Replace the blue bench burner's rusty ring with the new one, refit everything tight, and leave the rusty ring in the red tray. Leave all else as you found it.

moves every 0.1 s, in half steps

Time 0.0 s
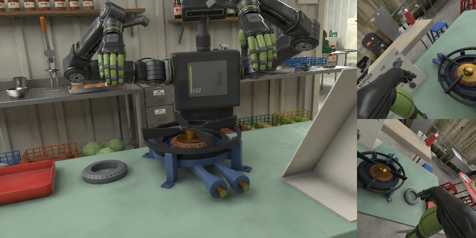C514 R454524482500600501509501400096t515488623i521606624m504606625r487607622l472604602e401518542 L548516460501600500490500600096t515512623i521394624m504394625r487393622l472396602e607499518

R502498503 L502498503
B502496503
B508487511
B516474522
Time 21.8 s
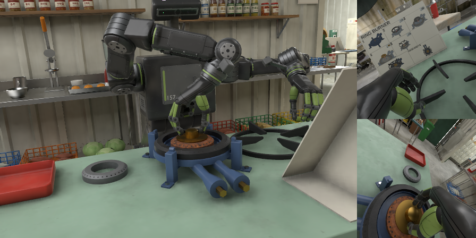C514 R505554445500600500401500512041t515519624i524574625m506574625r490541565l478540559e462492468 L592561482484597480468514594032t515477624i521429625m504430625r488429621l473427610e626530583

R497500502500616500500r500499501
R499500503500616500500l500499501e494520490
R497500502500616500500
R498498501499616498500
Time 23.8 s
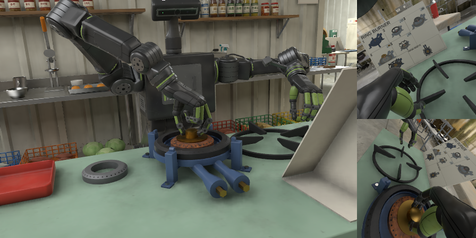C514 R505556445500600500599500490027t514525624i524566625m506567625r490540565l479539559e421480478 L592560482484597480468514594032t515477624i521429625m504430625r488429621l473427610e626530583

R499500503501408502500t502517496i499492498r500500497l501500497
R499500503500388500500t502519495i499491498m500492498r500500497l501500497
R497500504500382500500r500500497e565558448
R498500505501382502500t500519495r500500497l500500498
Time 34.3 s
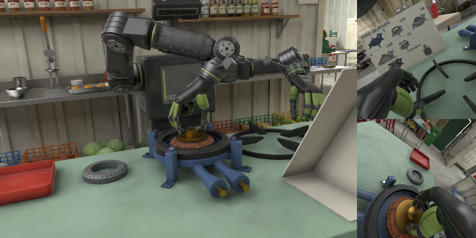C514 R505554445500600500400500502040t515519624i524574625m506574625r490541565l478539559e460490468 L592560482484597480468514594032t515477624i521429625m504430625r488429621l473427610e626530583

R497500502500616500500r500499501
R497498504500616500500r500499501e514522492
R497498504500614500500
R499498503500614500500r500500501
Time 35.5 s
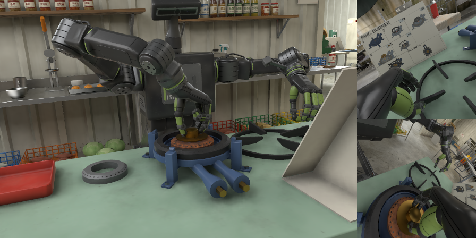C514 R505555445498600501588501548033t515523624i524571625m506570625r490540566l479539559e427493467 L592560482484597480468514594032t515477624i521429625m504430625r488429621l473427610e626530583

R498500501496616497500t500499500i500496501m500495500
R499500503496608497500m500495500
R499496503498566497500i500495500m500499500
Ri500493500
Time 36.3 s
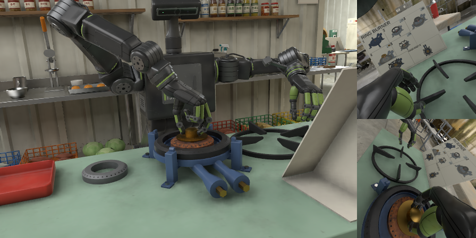C514 R505555445500600500599500488028t515523624i524564626m506566626r490540566l478539559e421478479 L592560483484597480468514594032t515477624i521429625m504430625r488429621l473427610e626530583

R499500503500454500500t501515497i498492497m500492497
R499500503500414500500t501513497r500500497l501501497e493592435
R496498500500394500500m500494498r500500497l501500497
R497500502500390500500t500516496m500494498l500500498
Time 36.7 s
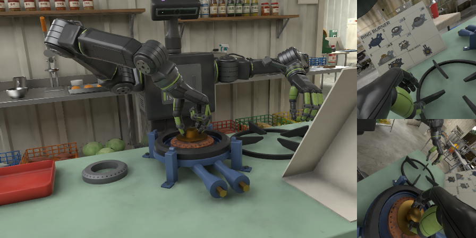C514 R505555445500600499587501549026t516524624i524564625m506565625r490540561l479539555e422493469 L591560482484597480468514594032t515477624i521429625m504430625r488429621l473427610e626530583

R499500503501390502500t500517496i499490497m500492497r500500497l500500498
R499500503501390502500t500519495m499491497l500500498
R499500503500390500500r500501497l500501498
R499500503500388500500t499519495l500501498e605512491
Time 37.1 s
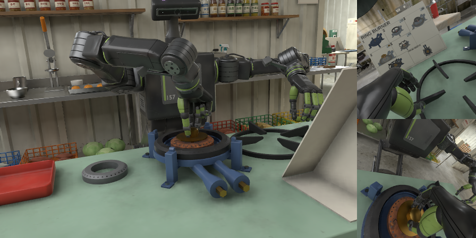C514 R505555445501600500523500597025t516524624i524563625m506564625r490541558l479540553e439502461 L592560482484597480468514594032t515477624i521429625m504430625r488429621l473427610e626530583

R499500503501388502500m500492497r500501498
R500500504499388503500
R500502504498388501500r500501499l500501499e576484517
R500500504498388501500e568458531
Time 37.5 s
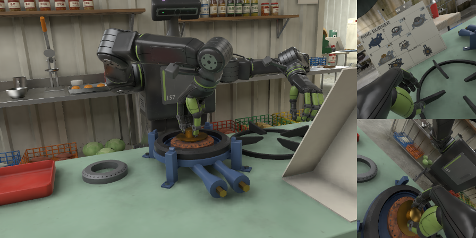C514 R504555445501600500444501583025t516524624i524563625m506564625r490542557l478541551e457501462 L592560482484597480468514594032t515477624i521429625m504430625r488429621l473427610e626530583

R500500504499388503500e551454533
R500500504499388503500t498520495r499501499
R500500504500386500500
R500500504500388500500
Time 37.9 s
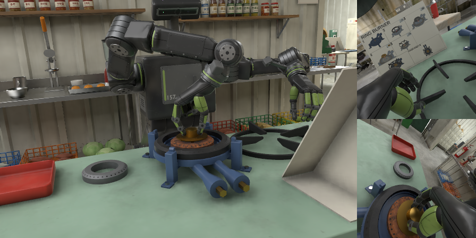C514 R504555444501600500401500515025t517524624i524563625m506564625r490542556l478542551e463493467 L592560482484597480468514594032t515477624i521429625m504430625r488429621l473427610e626530583

R500498504498388501500t496519494e476466514
R500494504498386501500
R500490504500388500500
R501488506500396500500
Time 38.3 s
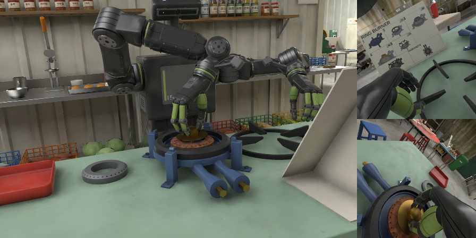C514 R505554444500600501421500438025t514525624i524564625m506566626r490543556l478542551e454487469 L592560482484597480468514594032t515477624i521429625m504430625r488429621l473427610e626530583

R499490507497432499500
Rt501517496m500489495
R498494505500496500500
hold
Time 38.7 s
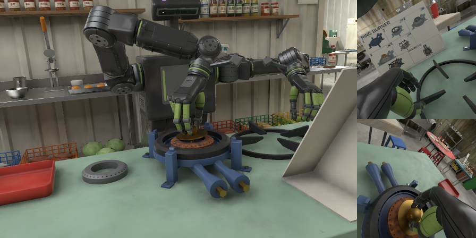C514 R505554444499600500435500424025t513525624i524564625m507566626r490543556l478542551e448486469 L592560482484597480468514594032t515477624i521429625m504430625r488429621l473427610e626530583

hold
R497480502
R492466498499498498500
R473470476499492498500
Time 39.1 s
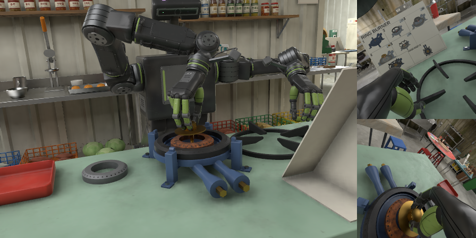C514 R504550443500600500436500423024t513525624i524561625m507566625r490543556l478542551e447485470 L592560483484597480468514594032t515477624i521429625m504430625r488429621l473427610e626530583

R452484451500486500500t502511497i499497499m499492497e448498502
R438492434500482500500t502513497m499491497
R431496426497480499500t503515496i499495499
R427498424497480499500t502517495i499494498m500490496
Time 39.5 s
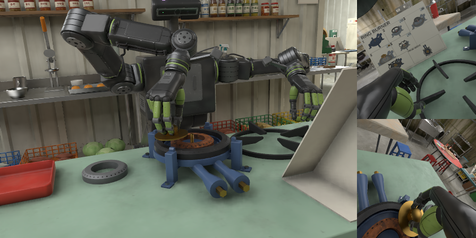C514 R490549429500600500447500415024t514525624i524562625m506566625r490543556l478542551e433487469 L592560482484597480468514594032t515477624i521429625m504430625r488429621l473427610e626530583

R427498427498480501500t502518495i499493498m500489496
R428500426498478501500
R428504426500478500500
R435518433500482500500
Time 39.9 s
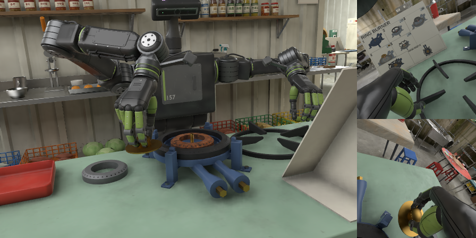C514 R475550412500600501461501408024t514525624i524562625m506566625r490543556l478542551e418493470 L592560482484597480468514594032t515477624i521429625m504430625r488429621l473427610e626530583

R442534441497486499500e462528501
R452548451497488499500
R459556459498490501500
R464560465498492501500
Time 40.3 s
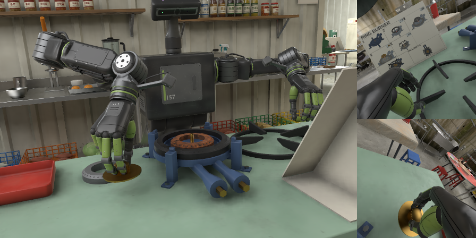C514 R465562401499600500469500405024t514525624i524562625m506566625r490543556l478542551e411500469 L592560482484597480468514594032t515477624i521429625m504430625r488429621l473427610e626530583

R470556471499494498500
R481546483
R493538495e493532492
R498526501498500501500e494528494
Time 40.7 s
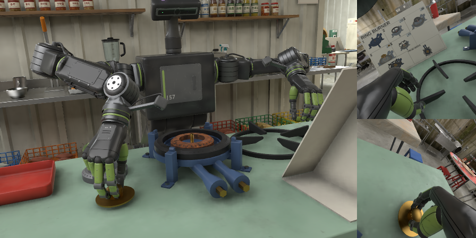C514 R462573398500600500471500404024t514525624i524562625m506566625r490543556l478542551e409507467 L591560482484597480468514594032t515477624i521429625m504430625r488429621l473427610e626530583

R499518503
R500506504t503518495m500489495
R500504504
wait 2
Rt501509498i499497499m500494498
Rt499500500i500499500m500499500
Rt500498500i500502500m500502500
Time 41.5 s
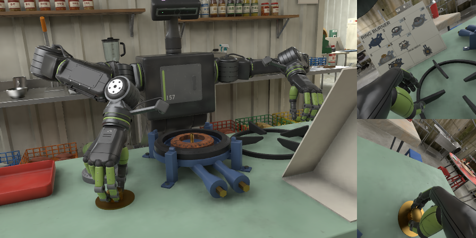C514 R462574398500600499471499404025t514524624i524562625m507566625r490543556l478542551e409509467 L591560482484597480468514594032t515477624i521429625m504430625r488429621l473427610e626530583

R499504503t500496500i500504500m500504500
Rt501490500i501514500m500511500r500499502l500499501
Rt501488500i500517500m500513500r501497503l501497503
Rt501487500i500512500m500509500r500498506l501498505
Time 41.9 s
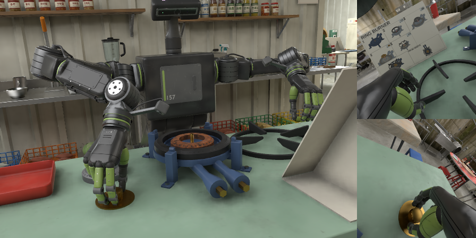C514 R462574398500600500471500404044t515517624i525574625m507576625r490541558l478540552e409509467 L592560482484597480468514594032t515477624i521429625m504430625r488429621l473427610e626530583

R498496501t501491500i499506500m500503500r500499504
R500486500t501496500i499502500r500500503l500500502
R500470500t500504500r500500502l500501503
R500448500i500499500r500500502l500500504
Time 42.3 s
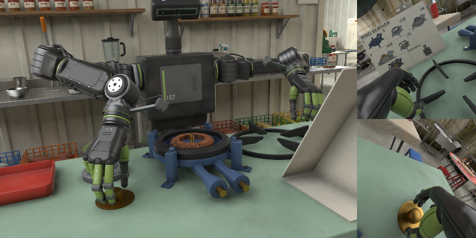C514 R462572398500600500471500404056t515509624i523580625m507579625r490540563l478539556e409508467 L592560482484597480468514594032t515477624i521429625m504430625r488429621l473427610e626530583

R498430501r500500502l500500503
R498424501t500502500r500500502
R498428501r500500502
R501444502l501500500
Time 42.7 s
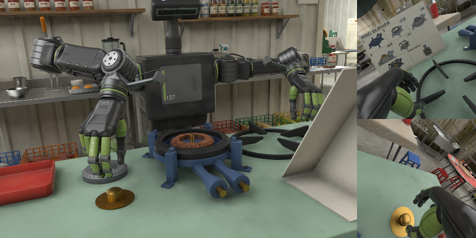C514 R462557398500600500471500404051t515513624i524579625m507579625r490540565l478539559e408503469 L592560482484597480468514594032t515477624i521429625m504430625r488429621l473427610e626530583

R499460503
R498480501
hold
R498498501
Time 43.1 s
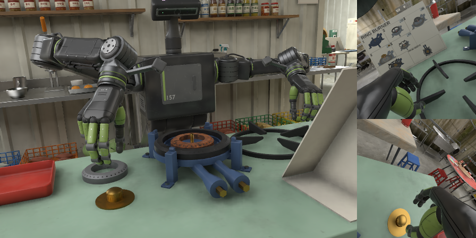C514 R462552398500600500471500404051t515514624i524579625m507579625r490540566l479539559e409501470 L592560482484597480468514594032t515477624i521429625m504430625r488429621l473427610e626530583

hold
Ri500501500
Rt500495501i500508499m500503500r500500501
Rt498478500i499524496m499516499r499502515l500499506
Rt499464493i498536491m499535493r497524541l499506529
Rt498461484i498540483m498543485r494565545l494539545
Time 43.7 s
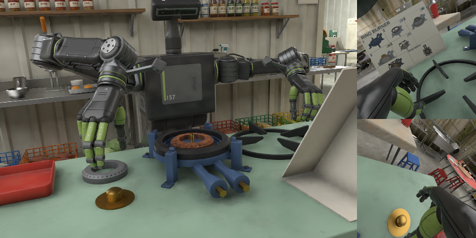C514 R462552398500600500471500404096t514486622i522609619m506605622r488550597l478539579e409501470 L592560482484597480468514594032t515477624i521429625m504430625r488429621l473427610e626530583

Rt500472484i498527486m498530487r497585521l491579523
Rt500485488r501560500l491577494
Rt502492493i499504497m499507495l495546478
Ri500501499r501511494l499515487
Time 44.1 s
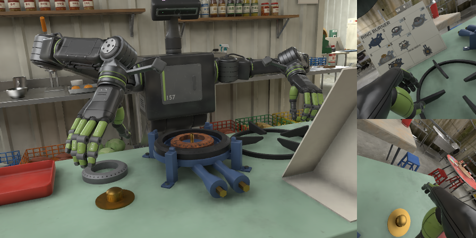C514 R462552398500600500471500404096t515464607i521629608m504628609r488623608l469622587e409501470 L592560482484597480468514594032t515477624i521429625m504430625r488429621l473427610e626530583

R502498503t501503503i500493505m500495505r500499503l503496505
R513494515500494500500t500512509i500488510m500489510r500492508
R530488533500486500500t500512509i500488509m500488509l502490510
R552486560499478498500t500511507i500488508m500487508r500489508l501489509e498484508
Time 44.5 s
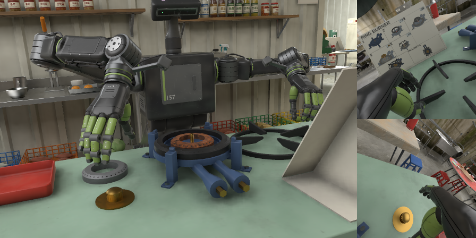C514 R467550403500600500478500402096t515475615i521618617m504618618r488618615l472614595e408501470 L591560482484597480468514594032t515477624i521429625m504430625r488429621l473427610e626530583

R574490582499470498500t500506504i500490507m500494504r500495503l500495504e502480508
R584494593500466500500t500504502i500496502m500496503r500495503l500496503e509482504
R585498594500466500500t500503502i500496502m500496502r500496502l500498501e516484500
R584498593500466500500t500505503
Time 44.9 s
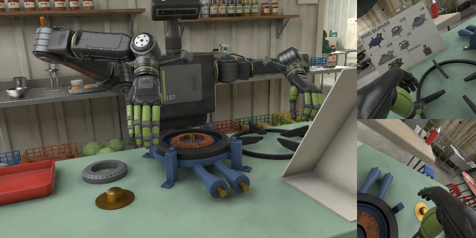C514 R485550422500600499503499400096t515481619i521610621m504611623r488611619l472608600e410497471 L592560482484597480468514594032t515477624i521429625m504430625r488429621l473427610e626530583

R584498593500466500500t500500501i500497502m500499500
R583504591500466500500t500503500i500494502m500498500
R577510588501468497500t500502501i500499500m500500501
R559514568501476497500t500507502i500499500m500500501e535488492
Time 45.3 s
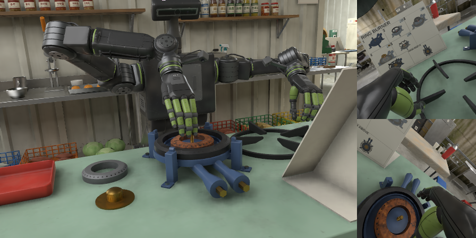C514 R502551441500600498527498404096t515484621i521606623m504610623r488610620l472607600e418494469 L592560482484597480468514594032t515477624i521429625m504430625r488429621l473427610e626530583

R536512544502484499500t500512503i500497501m500498500
R516508521t500499500i500503499m500499500
R503502505500496500500t500495499i500503499
Rm500501500
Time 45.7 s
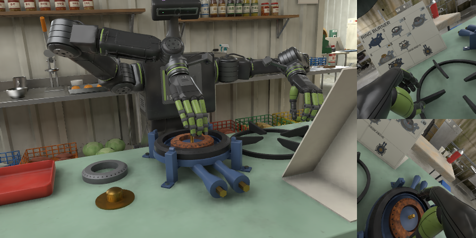C514 R506553445500600498533498405096t515486622i521608622m504609624r488610620l472607600e422493468 L592560482484597480468514594032t515477624i521429625m504430625r488429621l473427610e626530583

Rm500501500
hold
hold
R497512499
R497526499
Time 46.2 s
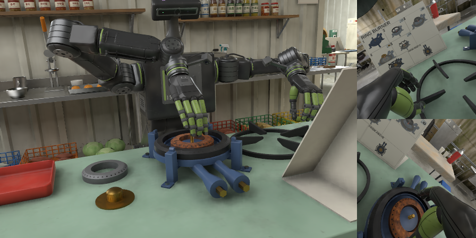C514 R506554445500600498533498405096t515484621i521609622m504609624r488610620l472607600e422493468 L592560483484597480468514594032t515477624i521429625m504430625r488429621l473427610e626530583

R496532500
R497532499
R498528501
R498522501
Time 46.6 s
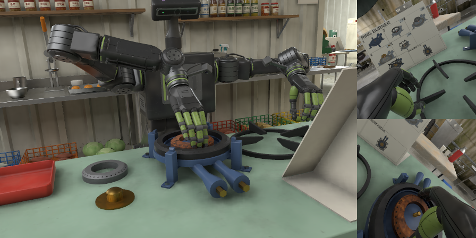C514 R506561445500600498533498405096t515484621i521609622m504610623r488610620l472607600e423496466 L592560482484597480468514594032t515477624i521429625m504430625r488429621l473427610e626530583

R497518502
R497518502t500506502i500498501m500498500r500495502l500496503
Rt500520504i500490503m500494501
Rt501533505i499482505m500491502
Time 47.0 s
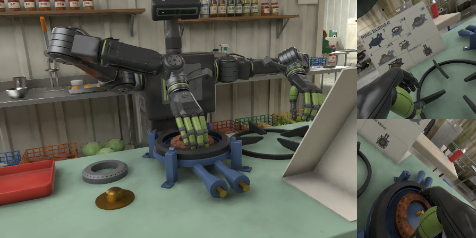C514 R506564445500600498533498406096t515484621i521611621m504611623r488607621l472605602e423498466 L592560483484597480468514594032t515477624i521429625m504430625r488429621l473427610e626530583

Rt501537504i499480505m500489502r500494502
R497506499t501535504r500493502
R497506499
Rm501489502
Ri498480505r501494501
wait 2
R497506499
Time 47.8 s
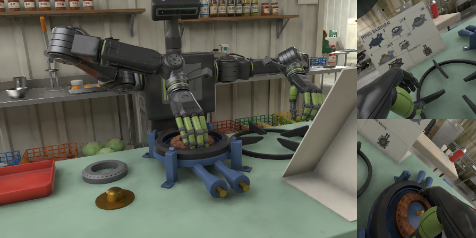C514 R506563445500600498533498406096t515487622i521611621m504611623r487607621l472603603e423498466 L592560483484597480468514594032t515477624i521429625m504430625r488429621l473427610e626530583

R497502499
R497498499
R497494499499502498500
R497488499
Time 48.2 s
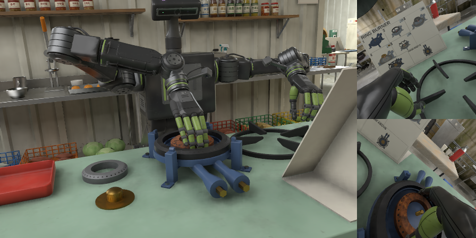C514 R506563445500600499533499405096t516487622i521611621m504611623r487607621l472603603e423498466 L592560482484597480468514594032t515477624i521429625m504430625r488429621l473427610e626530583

R499482498t499533503i498478505m501488502r501493502
R500478500
R498482501
hold
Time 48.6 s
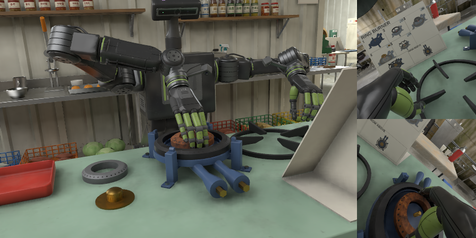C514 R506561445501600498532498405096t517487623i521611621m504611623r487607621l472603603e422497466 L592560482484597480468514594032t515477624i521429625m504430625r488429621l473427610e626530583

Rt497532503r502494502
R498494501
R498492501t496532503m501487502r502496501
R498478501r502495501
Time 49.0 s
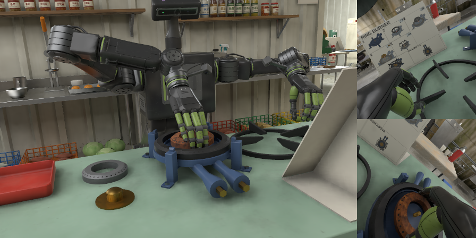C514 R506560445501600498532498405096t516487622i521611621m504611623r487608621l472603603e422497466 L592560482484597480468514594032t515477624i521429625m504430625r488429621l473427610e626530583

R498464501
R493450499
R485446497500502500500e485476518
R458460491500510500500e466486521
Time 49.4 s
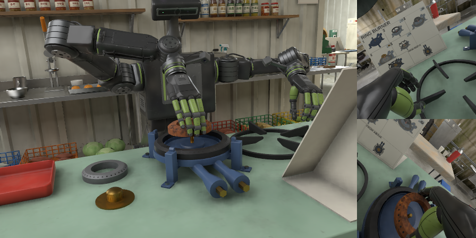C514 R504551444501600498531498405096t515487622i521611621m504611623r488608621l472603603e420493469 L592560482484597480468514594032t515477624i521429625m504430625r488429621l473427610e626530583

R428480483498516501500e444502522
R405492478500520500500i498477506e426516528
R391494474500522500500e417524533
R387496474500524500500e416530538
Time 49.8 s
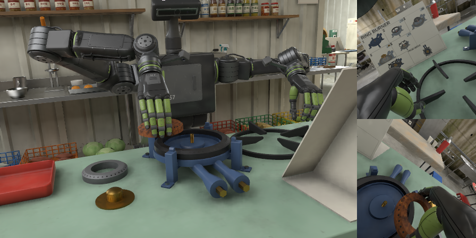C514 R483550439501600498516498401096t515487622i521611621m504611623r488608621l472603603e405496475 L591560482484597480468514594032t515477624i521429625m504430625r488429621l473427610e626530583

R386496472498524501500e420536541
R387496474499524503500e426536544
R387496474499524503500e431540545
R389496473498524501500e439544546
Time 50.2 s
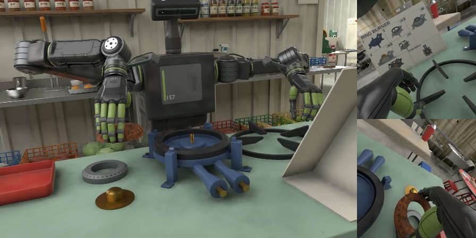C514 R458550433500600498498498400096t515487622i521611621m504611623r488608621l472603603e388505484 L591560482484597480468514594032t515477624i521429625m504430625r488429621l473427610e626530583

R389494473498524501500e445548545
R387494474501524502500t497531503i497476505m502487502e452544545
R389496473501524502500e460540543
R390500475498524501500
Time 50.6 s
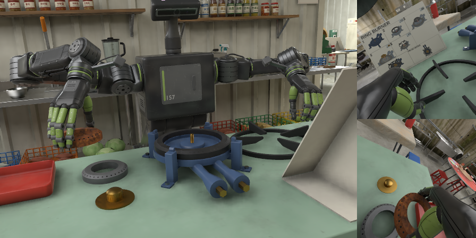C514 R434551427500600498480499402096t515487622i521611621m504611623r488608621l472603603e377515494 L591560482484597480468514594032t515477624i521429625m504430625r488429621l473427610e626530583

R391504474499524503500
R395516476499522503500
R399528476499520503500
R408538479498518501500
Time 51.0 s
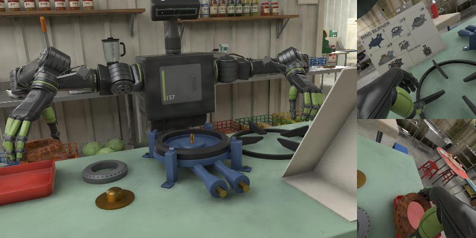C514 R411556422499600498464498407096t515487622i521611621m504611623r488608621l472603603e372525502 L591560482484597480468514594032t515477624i521429625m504430625r488429621l473427610e626530583

R416540481500518500500
R439530486500514500500
R464516493499508503500t499530504i497475506m501487502r502495501
R486502496
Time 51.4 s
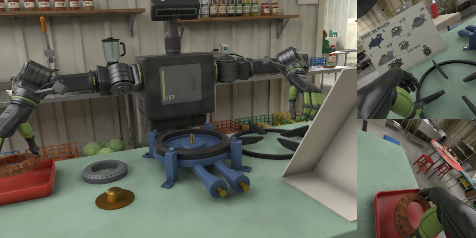C514 R399563419499600499456499410096t515486622i521610622m504611623r488607621l472603603e370529506 L591560482484597480468514594032t515477624i521429625m504430625r488429621l473427610e626530583

R497496499498502501500
hold
hold
Rt500533504i497478504m501490501
hold
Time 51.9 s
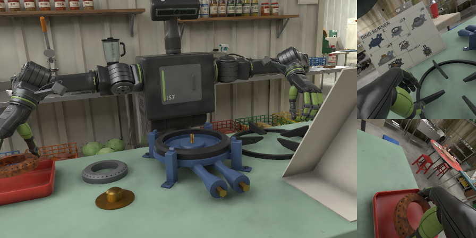C514 R399563419499600498456498410096t514485622i521609622m504610624r488607621l472603603e370530506 L591560482484597480468514594032t515477624i521429625m504430625r488429621l473427610e626530583

R505492502
R507492501
hold
hold
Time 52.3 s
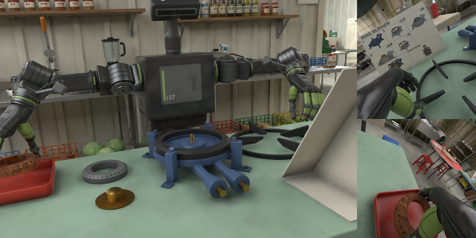C514 R399563419499600498456498410096t515486622i521610622m504610624r488607621l472603603e370529506 L591560482484597480468514594032t515477624i521429625m504430625r488429621l473427610e626530583

Ri498476506m501488502
hold
R502500503
R506510506
